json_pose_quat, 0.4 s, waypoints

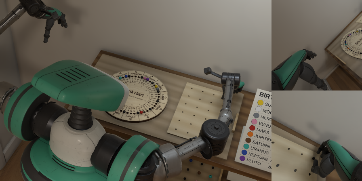R 754 -256 36, 0 2 -100, 100 4 1, 11, tips 17 28 107, 17 66 108, 7 44 74, -10 40 66, -22 39 60. L 432 397 286, 0 1 -100, -100 0 0, 96, tips 15 12 123, 21 -106 124, 4 -106 125, -13 -107 122, -28 -104 102. Base. Camera -614 -561 1414, 61 33 -72, 53 -85 5
{"right": {"position": [0.754, -0.256, 0.036], "rotation": [0.006, -0.691, -0.722, -0.009], "gripper": 0.011, "thumb": [0.017, 0.028, 0.107], "index": [0.017, 0.066, 0.108], "middle": [0.007, 0.044, 0.074], "ring": [-0.010, 0.040, 0.066], "little": [-0.022, 0.039, 0.060]}, "left": {"position": [0.432, 0.397, 0.286], "rotation": [0.002, -0.706, 0.708, 0.002], "gripper": 0.096, "thumb": [0.015, 0.012, 0.123], "index": [0.021, -0.106, 0.124], "middle": [0.004, -0.106, 0.125], "ring": [-0.013, -0.107, 0.122], "little": [-0.028, -0.104, 0.102]}, "base": [0.000, 0.000, 0.000]}

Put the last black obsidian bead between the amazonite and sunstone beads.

{"right": {"position": [0.756, -0.259, 0.034], "rotation": [0.006, -0.695, -0.719, -0.009], "middle": [0.007, 0.043, 0.073], "little": [-0.021, 0.040, 0.059]}, "left": {"position": [0.431, 0.397, 0.286]}}
